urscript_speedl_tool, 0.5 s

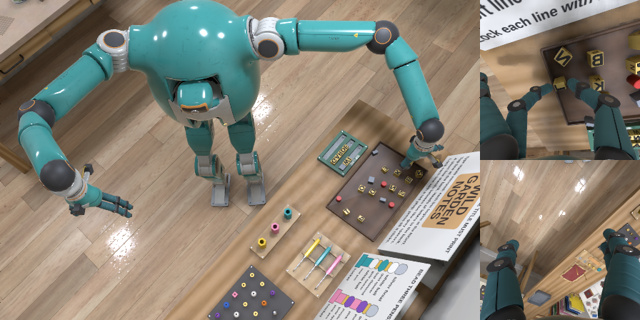R -500 1022 383, 0 100 0, 100 0 0, 126, tips 0 -75 146, 12 74 147, -12 74 147. L 425 1327 623, 4 100 5, -86 6 -50, 64, tips 0 20 145, 12 -103 128, -12 -19 147. Base. Camera 1361, -11 89 45, 99 12 0

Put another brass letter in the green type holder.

speedl(in_tool([0.000, 0.000, 0.000, 0.00, 0.00, 0.00]), a=5) # right
rq_move(0) # right
set_thumb([0.000, 0.000, 0.000]) # right
set_index([0.000, 0.000, 0.000]) # right
set_middle([0.000, 0.000, 0.000]) # right
speedl(in_tool([0.000, 0.000, 0.001, 0.00, 0.00, 0.00]), a=5) # left
rq_move(139) # left
set_thumb([0.000, -0.010, 0.000]) # left
set_index([0.000, 0.000, 0.000]) # left
set_middle([0.000, 0.007, -0.001]) # left
set_base([0.000, 0.000, 0.000])
